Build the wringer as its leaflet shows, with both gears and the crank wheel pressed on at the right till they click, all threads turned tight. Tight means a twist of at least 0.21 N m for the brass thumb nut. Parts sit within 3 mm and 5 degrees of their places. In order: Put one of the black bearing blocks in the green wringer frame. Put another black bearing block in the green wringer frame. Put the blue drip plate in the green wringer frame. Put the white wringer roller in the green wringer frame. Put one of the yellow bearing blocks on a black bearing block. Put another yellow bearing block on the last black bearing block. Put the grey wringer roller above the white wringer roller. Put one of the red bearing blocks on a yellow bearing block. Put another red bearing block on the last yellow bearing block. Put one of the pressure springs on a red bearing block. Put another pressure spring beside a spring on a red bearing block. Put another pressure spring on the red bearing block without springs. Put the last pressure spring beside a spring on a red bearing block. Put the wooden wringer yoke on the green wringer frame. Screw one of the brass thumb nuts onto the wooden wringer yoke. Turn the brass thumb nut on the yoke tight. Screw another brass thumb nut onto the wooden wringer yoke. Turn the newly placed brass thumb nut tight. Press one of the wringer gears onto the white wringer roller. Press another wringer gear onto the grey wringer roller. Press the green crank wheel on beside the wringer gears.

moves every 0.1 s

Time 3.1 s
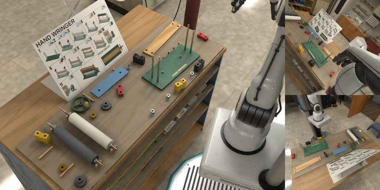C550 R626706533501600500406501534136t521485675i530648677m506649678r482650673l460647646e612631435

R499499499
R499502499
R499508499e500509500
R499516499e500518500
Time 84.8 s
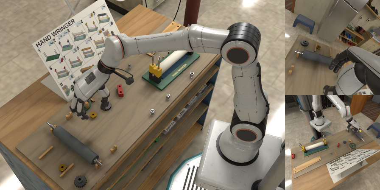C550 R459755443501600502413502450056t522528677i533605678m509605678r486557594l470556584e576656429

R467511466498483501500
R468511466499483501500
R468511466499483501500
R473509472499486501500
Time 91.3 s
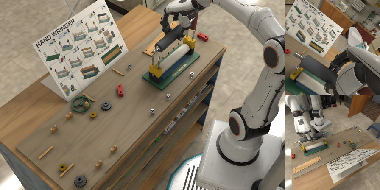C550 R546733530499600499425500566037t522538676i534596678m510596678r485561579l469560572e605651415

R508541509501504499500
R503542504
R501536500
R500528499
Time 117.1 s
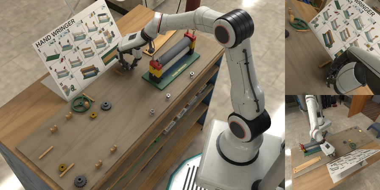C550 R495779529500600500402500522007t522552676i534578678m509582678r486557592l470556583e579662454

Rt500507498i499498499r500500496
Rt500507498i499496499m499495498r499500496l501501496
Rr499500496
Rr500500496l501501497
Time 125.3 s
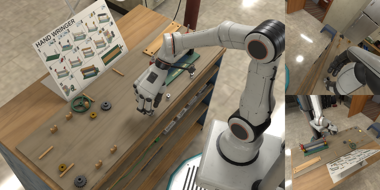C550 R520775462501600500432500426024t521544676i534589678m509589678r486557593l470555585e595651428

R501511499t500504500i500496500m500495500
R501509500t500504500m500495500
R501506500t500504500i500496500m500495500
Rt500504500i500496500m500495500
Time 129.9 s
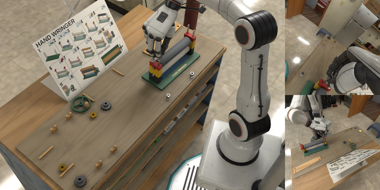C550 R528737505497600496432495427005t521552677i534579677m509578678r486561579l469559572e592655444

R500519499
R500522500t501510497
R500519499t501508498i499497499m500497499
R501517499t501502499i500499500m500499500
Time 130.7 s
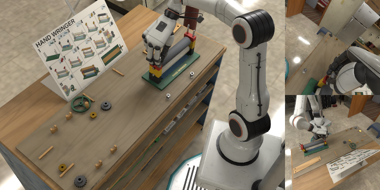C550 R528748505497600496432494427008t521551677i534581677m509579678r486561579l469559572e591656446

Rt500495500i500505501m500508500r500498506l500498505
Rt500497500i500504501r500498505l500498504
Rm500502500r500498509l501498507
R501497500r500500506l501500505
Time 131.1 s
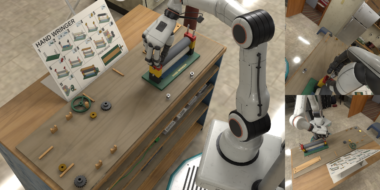C550 R528748505497600496432494427018t521547676i534586678m509587678r486559585l469557577e591656446

R500488500r500500505l501500504
R501476500t500497500i500503500m500502500r500500503l501500502
R504464500l500500502
R510460502500502499500m500502500r500499502l500500502
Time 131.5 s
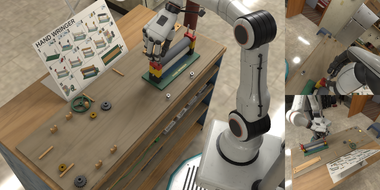C550 R528741505496600496432494427021t521545676i534587678m509588678r486558591l470556582e592655444

R520473505500504499500r500499502l500499502
R530492509501506499500
R533513510501506499500l501499501
R530527509500506498500
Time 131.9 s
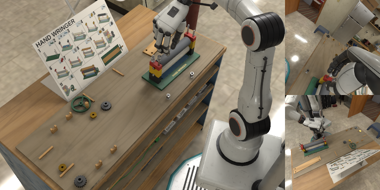C550 R540734509497600498427496432024t521544676i534589678m509589678r486557594l469555584e596654441

R528532508500506498500
R529532508501505498500
R529532508502505498500
R529533508502506498500
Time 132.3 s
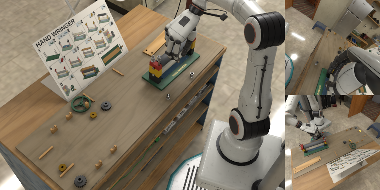C550 R552748512499600498421498439024t521544676i534589678m509589678r486557594l470555585e598654442

R529532508501506499500
R528530508501505499500
R523525507501504499500
R515518504502503499500
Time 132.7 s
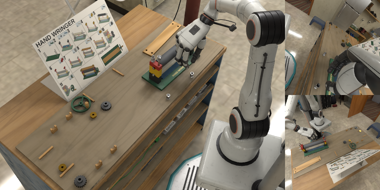C550 R564762516499600499416499445024t521544676i534589678m509589678r486557594l470555585e601655446

R508509501
R502501500501500499500
hold
hold
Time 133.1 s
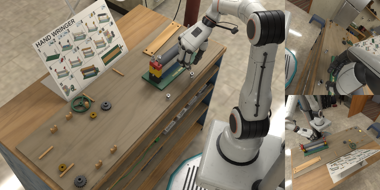C550 R566764517500600500416500446024t521544676i534589678m509589678r486557594l470555585e601655446

R502509498
R505518497
R506522496
R505521497
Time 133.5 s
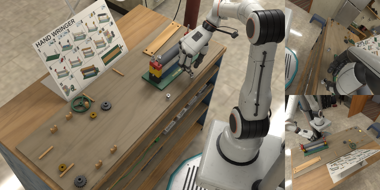C550 R568771516500600500416500446024t521544676i534589678m509589678r486557594l470555585e601656448

R503518497
R501513498t500501500i500497500m500497500
R500511499t500504500i500495500m500495500
R500510499i500495500m500495500
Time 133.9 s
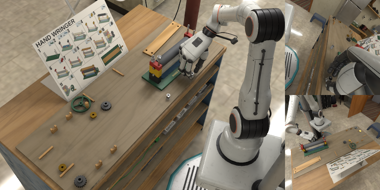C550 R569778515500600500416500446020t521545676i534587678m509586678r486557594l470555585e601657451

Ri500495500m500495500
Rt500503500i500495500m500495500
R500499500t500503500i500495500m500495500
Rt500503501i500495500m500495500
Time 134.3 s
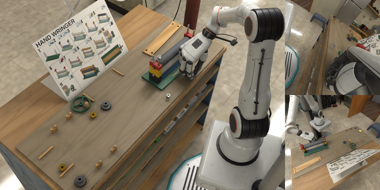C550 R569779515500600500416500446011t521548676i534581678m509581678r486557594l470555585e601657452

Rt500499500i500494500m500500499
Rt500498500i500494500m500501500
R500499499t500505499i499499499m500497499
R500493499t501511498i499499499m499495499r500501496l500501497
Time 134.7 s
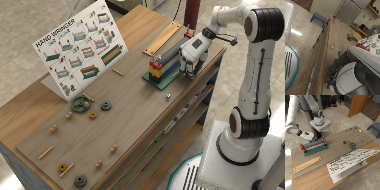C550 R569779515500600500416500446009t521547677i534575679m509580678r486557594l470555585e601657452

R500486499t501509498i499501499r500500496l501500496
R500474500t501508498i499498499r500500496l501501496
R500464503t501508498i499496498m500495498r500500496l501501496
R499459513499502500500i499494498r500500496
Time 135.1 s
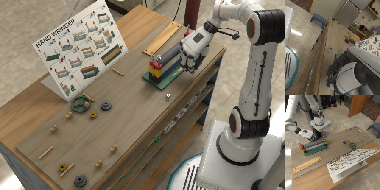C550 R569771515500600501416500446006t521551677i533578678m508579678r486557589l470556580e601655447

R497458524499505501500t501510497m500494497r500501496l501501497
R496461534499506501500t501511496r500501496l500501497
R496464538499507501500t501512496m500494497r500501496l500501497
R496467540499508501500r499501496l500501497
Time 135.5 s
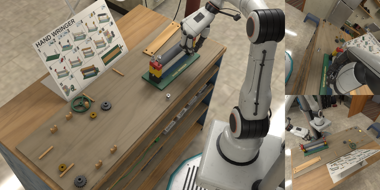C550 R567751529499600500411499454005t522551676i534577678m509578678r486558584l470558576e602657451

R496466541499508502500i499494498r499501497l500501497
R496466541499507502500r499501497
R496467539500507502500
R496471537501507501500t500511497r500502499l500501499
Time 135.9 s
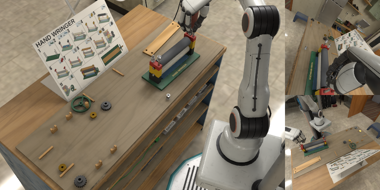C550 R566736547496600498407495464005t522551676i534577678m509578678r486559580l469559573e602662463

R496478532501506501500
R497494521501504501500
R499508509501502501500
R500509502
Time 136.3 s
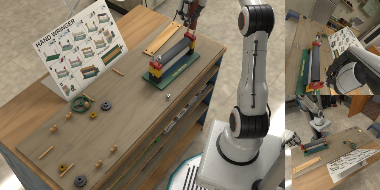C550 R565732557495600498405494470005t521551676i534577678m509578678r486560580l469560572e602667470

hold
Rt500510497i499496498r499501499
Rt500508498i499497499m499496498
hold
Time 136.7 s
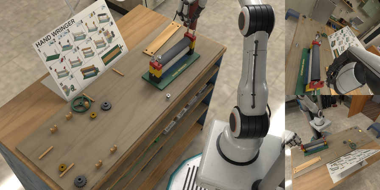C550 R565734557494600498405494470005t521551676i534577678m509578678r485561579l469560572e602667470

R501502500
R501505500
R501506500
R500505499
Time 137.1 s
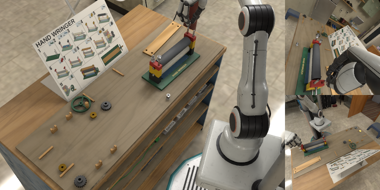C550 R565736557494600498405494470005t521551677i534577678m508578678r485561579l469560572e602667470

hold
R500500498
hold
hold
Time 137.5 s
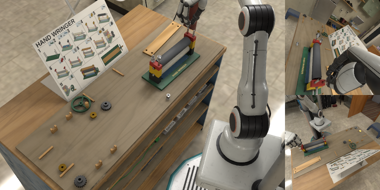C550 R565737557494600498405494470005t521551677i534577678m508578678r485561579l469560572e602667470

R500509499
R500519499
R500522499
R500518498t500506499i499497499m500497499
